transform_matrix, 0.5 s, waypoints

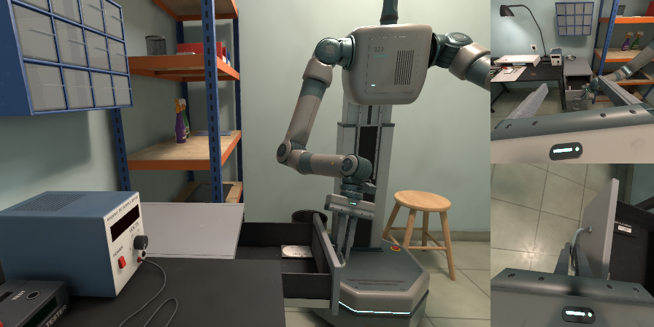R 580 -276 631, 39 -21 -89, 1 -97 24, 13. L 666 72 1103, -3 -95 -32, -99 -1 12, 128. Camera 1278 -481 1076, -97 -8 -24, -8 100 -2
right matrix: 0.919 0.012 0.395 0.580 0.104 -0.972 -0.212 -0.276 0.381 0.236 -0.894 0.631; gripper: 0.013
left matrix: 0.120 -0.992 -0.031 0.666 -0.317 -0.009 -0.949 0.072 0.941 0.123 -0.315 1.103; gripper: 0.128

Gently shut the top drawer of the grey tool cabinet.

right matrix: 0.919 0.001 0.394 0.579 0.097 -0.970 -0.224 -0.464 0.382 0.244 -0.891 0.631; gripper: 0.000
left matrix: 0.119 -0.992 -0.030 0.666 -0.317 -0.009 -0.948 0.072 0.941 0.122 -0.316 1.103
